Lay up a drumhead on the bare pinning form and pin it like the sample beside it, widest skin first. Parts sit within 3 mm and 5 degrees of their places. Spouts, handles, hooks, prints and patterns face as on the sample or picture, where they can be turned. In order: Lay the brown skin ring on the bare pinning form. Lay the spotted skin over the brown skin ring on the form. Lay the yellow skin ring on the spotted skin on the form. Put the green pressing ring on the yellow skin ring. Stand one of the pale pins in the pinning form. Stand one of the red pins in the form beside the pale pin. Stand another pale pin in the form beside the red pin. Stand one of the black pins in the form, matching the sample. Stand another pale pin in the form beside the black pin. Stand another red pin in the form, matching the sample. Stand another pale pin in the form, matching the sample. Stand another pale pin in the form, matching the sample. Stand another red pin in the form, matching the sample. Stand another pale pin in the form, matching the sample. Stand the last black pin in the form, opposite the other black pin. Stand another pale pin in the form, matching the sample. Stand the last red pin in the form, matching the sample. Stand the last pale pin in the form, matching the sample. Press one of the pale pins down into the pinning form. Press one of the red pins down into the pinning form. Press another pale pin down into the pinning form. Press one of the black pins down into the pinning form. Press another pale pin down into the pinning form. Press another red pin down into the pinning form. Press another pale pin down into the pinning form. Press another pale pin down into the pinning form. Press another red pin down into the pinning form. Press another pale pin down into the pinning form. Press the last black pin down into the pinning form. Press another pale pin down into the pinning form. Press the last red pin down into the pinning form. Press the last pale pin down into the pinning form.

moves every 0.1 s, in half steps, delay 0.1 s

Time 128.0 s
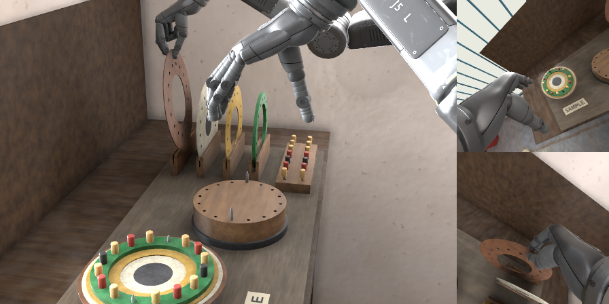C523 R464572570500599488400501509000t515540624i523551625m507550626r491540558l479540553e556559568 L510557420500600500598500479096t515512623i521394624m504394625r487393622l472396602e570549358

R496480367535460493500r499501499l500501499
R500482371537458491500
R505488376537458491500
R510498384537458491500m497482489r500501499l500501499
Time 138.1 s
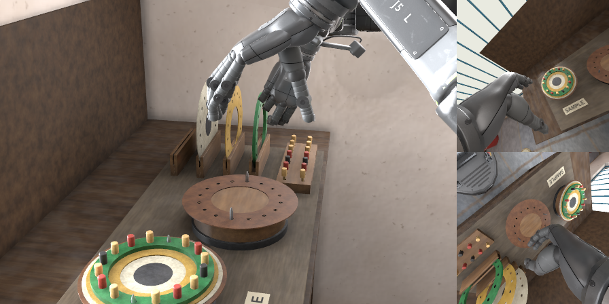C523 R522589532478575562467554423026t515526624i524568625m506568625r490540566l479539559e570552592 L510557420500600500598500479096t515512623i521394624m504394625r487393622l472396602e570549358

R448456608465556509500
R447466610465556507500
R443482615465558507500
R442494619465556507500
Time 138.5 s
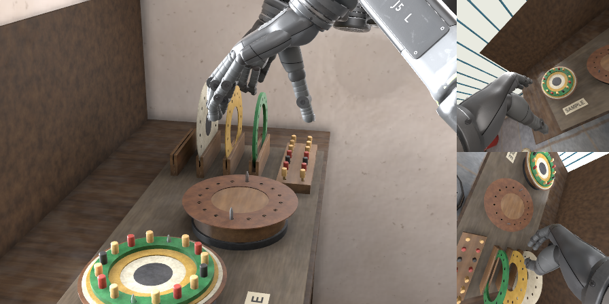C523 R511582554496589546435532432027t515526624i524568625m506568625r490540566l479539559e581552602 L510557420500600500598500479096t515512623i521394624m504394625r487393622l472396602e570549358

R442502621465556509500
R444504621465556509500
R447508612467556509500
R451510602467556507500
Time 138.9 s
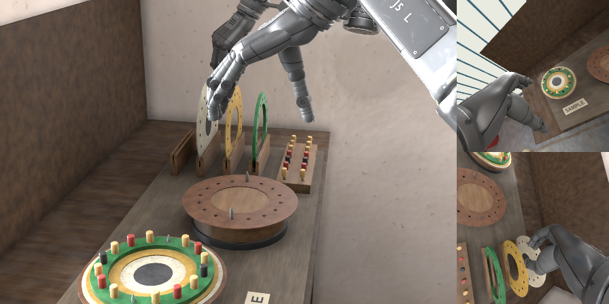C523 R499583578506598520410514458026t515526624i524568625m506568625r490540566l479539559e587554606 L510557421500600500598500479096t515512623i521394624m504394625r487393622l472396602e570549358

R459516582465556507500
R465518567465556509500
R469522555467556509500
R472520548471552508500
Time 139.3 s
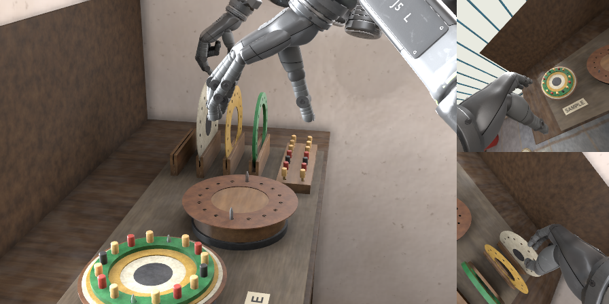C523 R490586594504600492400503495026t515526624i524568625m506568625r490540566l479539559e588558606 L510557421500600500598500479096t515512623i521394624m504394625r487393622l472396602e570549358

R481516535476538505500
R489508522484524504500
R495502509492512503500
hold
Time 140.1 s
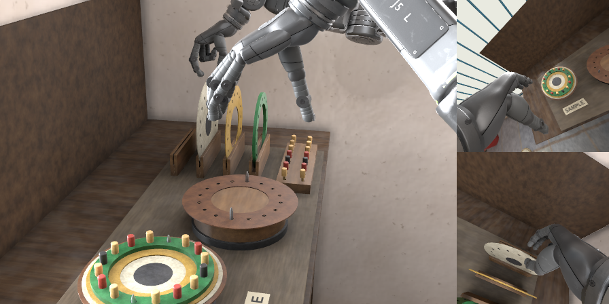C523 R486590600496597477402501521026t515526624i524568625m506568625r490540566l479539559e588560606 L510557421500600500598500479096t515512623i521394624m504394625r487393622l472396602e570549358

R502510502t500504500i500495500m500495500
R503522504
R502532502t500504500i500495500m500495500
R502532498t500504500i500495500m500495500
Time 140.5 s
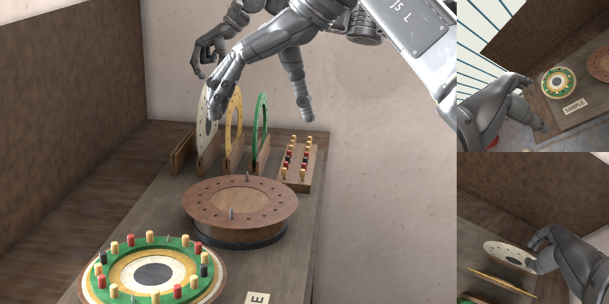C523 R486593600496597477402501521019t515529624i524563625m506564625r490540566l479539559e588561605 L510557421500600500598500479096t515512623i521394624m504394625r487393622l472396602e570549358

R501524496i500495500m500495500
R501512496t500503500i500495500m500495500
R502504498t500503500i500495500m500495500
Rt500504500i500495500m500495500
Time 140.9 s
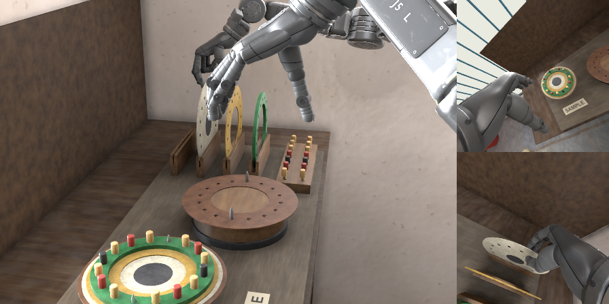C523 R486598600496597477402501521010t515533624i524558625m506558625r490540566l479539559e589563605 L510557421500600500598500479096t515512623i521394624m504394625r487393622l472396602e570549358

Ri500495500m500495500
Rt500504500i500495500m500495500
Rt500504500m500496500
R502494500
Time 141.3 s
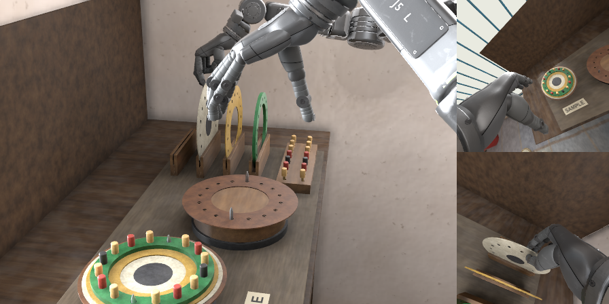C523 R486598600496597477402501521001t515536624i524552626m506552626r490540566l479539559e589563605 L510557421500600500598500479096t515512623i521394624m504394625r487393622l472396602e570549358

R502486500t500506498i499496498m500497498
R502476500t502519492i497490495m499491494r500500498l500500498
R502454498t504531484i495485492m498485490r500500497
R501436490t505533482i495484492m498484490l501500497
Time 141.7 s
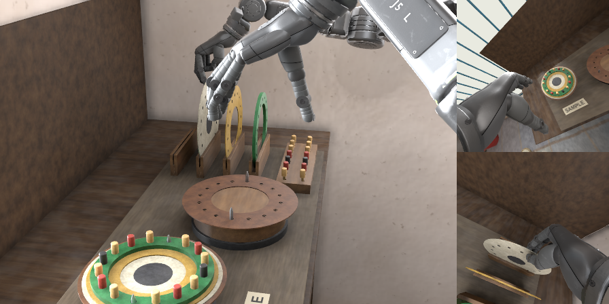C523 R486595600496597477402501521000t515538624i524550625m506551625r490540565l479539559e588561605 L510557421500600500598500479096t515512623i521394624m504394625r487393622l472396602e570549358

R496424470r500500497e484468498
R491426447t504532483r500500497l501500497e477468493
R485440417502498498500i495483492e467476482
R479456392506494497500r500500497l500500498e456482472
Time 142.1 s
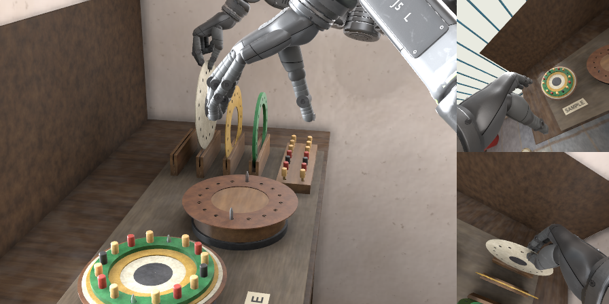C523 R484581592496597477402501521000t515540623i523551625m506550624r490540561l480539555e584556604 L510557421500600500598500479096t515512623i521394624m504394625r487393622l472396602e570549358

R479472374512484496500r500500497l500500498
R480482370520476495500
R484484367527468494500r500501498l500501498
R488482366533464493500
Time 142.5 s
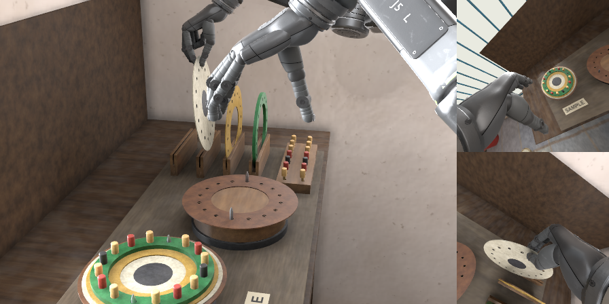C523 R480576567502599488400503508000t515540623i524551625m506550624r491540558l479539553e572553594 L510557421500600500598500479096t515512623i521394624m504394625r487393622l472396602e570549358

R490480370535460493500
R492480372535458493500r499501499l500501499e439462422
R499488379537456493500
R505496386537458491500
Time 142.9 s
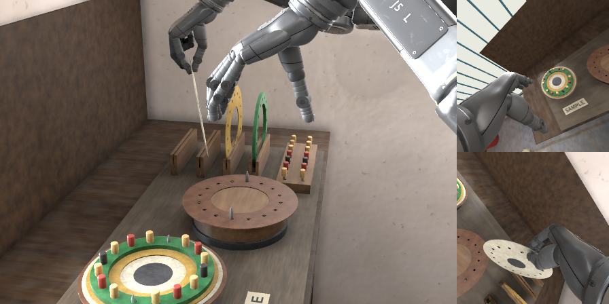C523 R478573540506599515402509481000t515540623i524551625m506550624r490541557l479541552e559546578 L510557420500600500598500479096t515512623i521394624m504394625r487393622l472396602e570549358

R509504392537458491500r500501499l500501499
R514508397537456493500
R524514408537456493500
R531516417537458493500
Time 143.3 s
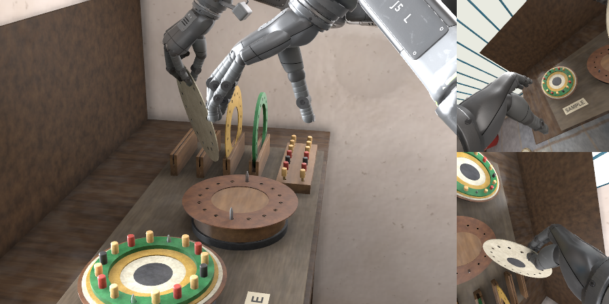C523 R479574519503590543414524456000t515540623i524551625m506550625r490542556l478542551e552542562 L510557420500600500598500479096t515512623i521394624m504394625r487393622l472396602e570549358

R540520426537458493500e484490442
R545524433537458491500e489490449
R550528439537456491500
R553532444537456491500
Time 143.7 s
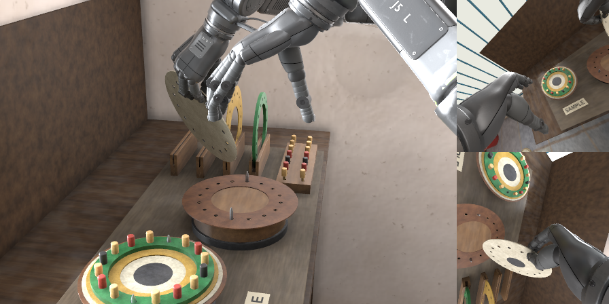C523 R487578504491575565432543441000t515540623i524551625m506550625r490542556l478542551e550541551 L510557420500600500598500479096t515512623i521394624m504394625r487393622l472396602e570549358

R558540456537458491500
R566548465537458493500
R567552473537458493500
R567554477537458491500
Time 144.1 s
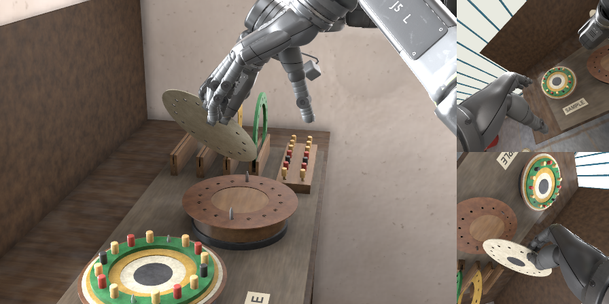C523 R499587496472556578454563437000t515540623i524550625m506551625r490542556l478542551e549543545 L510557420500600500598500479096t515512623i521394624m504394625r487393622l472396602e570549358

R567554485539458491500
R564554495537458491500e500530484
R561554502537458491500e503550492
R560556508537458491500e508572497
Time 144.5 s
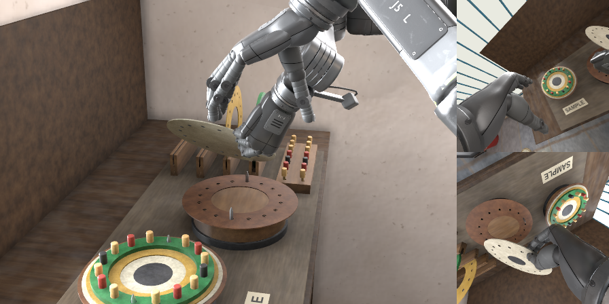C523 R511598493450537578477582447000t515540623i524550625m506551625r490542556l478542551e549550543 L510557420500600500598500479096t515512623i521394624m504394625r487393622l472396602e570549358

R556554512537458493500e513578504
R553554517539458493500e513564506
R547550522539458493500e506526503
R542546527537458491500e501500504
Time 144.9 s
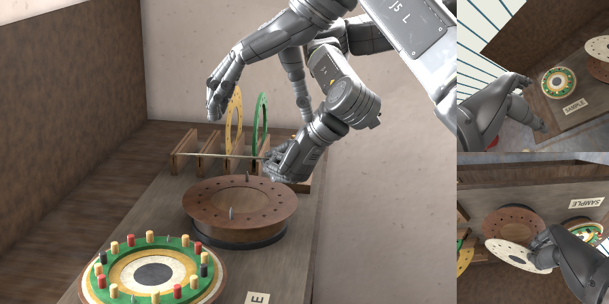C523 R521609495429520567496594467000t515540623i524550625m506551625r490542556l478542551e551562544 L510557420500600500598500479096t515512623i521394624m504394625r487393622l472396602e570549358

R536542529535460491500
R532540528533464493500
R525530521525472494500
R516518514516482496500
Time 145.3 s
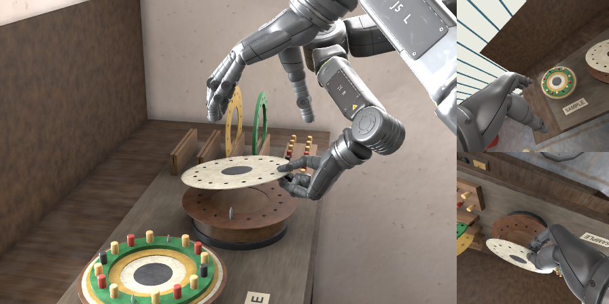C523 R528618500413509548507599493000t515539623i524550625m506551625r490542556l478542551e551561545 L510557420500600500598500479096t515512623i521394624m504394625r487393622l472396602e570549358

R507508507508492499500
hold
R502498502500500500500
hold
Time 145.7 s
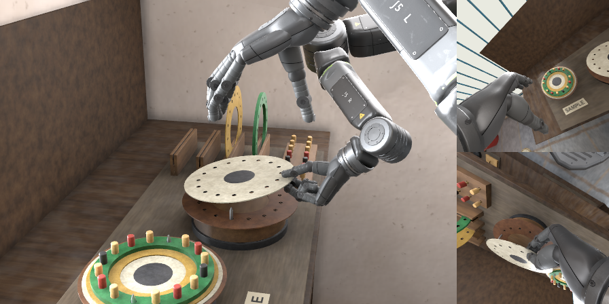C523 R529620500410508543508600498000t515539623i524550625m506550625r490542556l478542551e551561545 L510557420500600500598500479096t515512623i521394624m504394625r487393622l472396602e570549358

hold
R500502502500502502500
R500508500503504504500e505522493
R500516500503508508500e508536487
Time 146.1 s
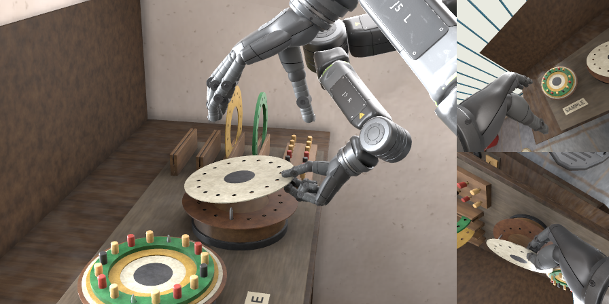C523 R529620501411508544508600498000t515539623i524550625m506550625r490542556l478542551e552563545 L510557420500600500598500479096t515512623i521394624m504394625r487393622l472396602e570549358

R500522500503510510500e512542484
R500522500503508508500e512538484
R502522500503506506500e511534490
R502520502e510530497
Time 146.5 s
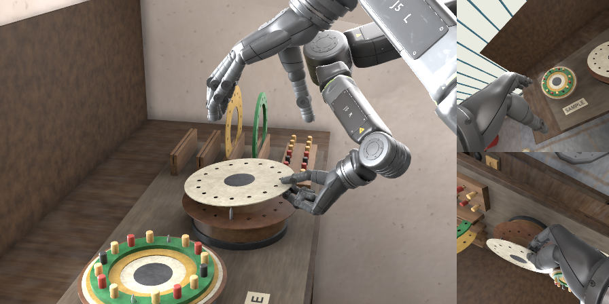C523 R528624501413502550503600500000t515539623i524550625m506550625r490542556l478542551e554571543 L510557420500600500598500479096t515512623i521394624m504394625r487393622l472396602e570549358

R502516502500502500500e510524501
R500510502497500494500e505508503
R502508502494500489500e497490506
R500504502492500483500
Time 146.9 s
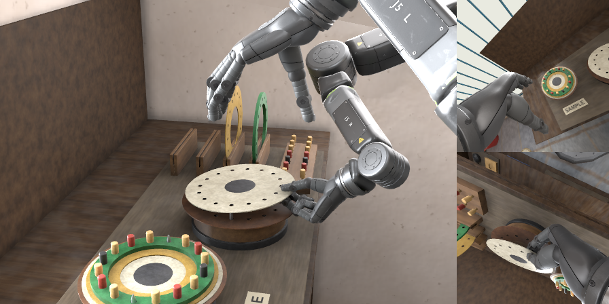C523 R528628501414505551505600500000t515539623i524550625m506550624r490542556l478542551e555573543 L510557420500600500598500479096t515512623i521394624m504394625r487393622l472396602e570549358

R500502502487500478500
R500502502485500476500
R500502502485500478500
R500502502485502478500
